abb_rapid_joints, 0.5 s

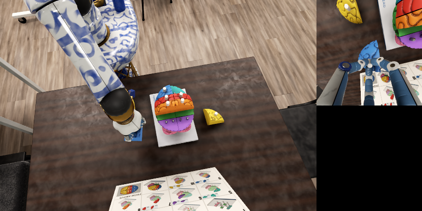R joints 1 34 14 106 -12 41 -18, 511 75 921, 1 0 -100, 79 61 1, 7, tips 0 -10 146, 11 6 146, -11 5 145. Torso joints 573. Base. Camera 709 137 1566, -38 8 -92, 27 96 -3
MoveAbsJ [1.5,34.1,14.0,106.0,-12.3,40.7,-18.1], vmax, fine, tool0;
g_MoveTo 6.8;
Set_thumb [0.0,-10.0,145.6];
Set_index [10.7,6.1,145.7];
Set_middle [-10.7,5.1,145.5];
Set_torso [572.9];
Set_base [0.0,0.0,0.0];

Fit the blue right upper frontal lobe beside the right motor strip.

MoveAbsJ [-8.3,21.1,12.7,105.0,-5.4,54.4,8.5], vmax, fine, tool0;
g_MoveTo 0.0;
Set_thumb [0.0,4.4,137.1];
Set_index [-8.1,-4.8,133.2];
Set_middle [8.0,-5.0,133.1];
Set_base [0.0,-0.2,0.0];
